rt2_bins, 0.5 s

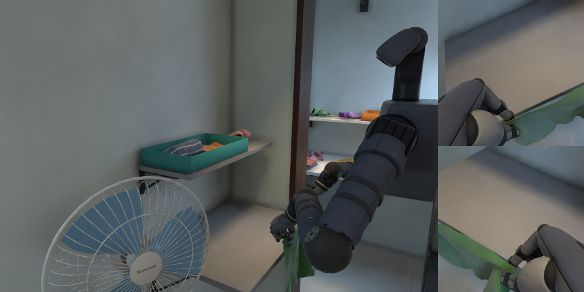R 345 -79 872, -17 36 -92, 98 13 -13, 0, tips 14 39 125, 17 52 126, 6 45 63, -10 43 56, -22 42 51. L 349 129 872, -14 -31 -94, -99 3 14, 0, tips 11 -41 125, 17 -51 126, 6 -45 63, -10 -43 56, -22 -42 51. Base. Camera 19 1109 1419, 52 -83 -21, -85 -53 0

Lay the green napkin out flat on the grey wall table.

0 149 127 105 120 128 125 255 128 128 128 128 128 128 128 128 128 128 128 128 128 128 128 149 128 104 128 128 126 255 128 128 128 128 128 128 128 128 128 128 128 128 128 128 128 128 128 128
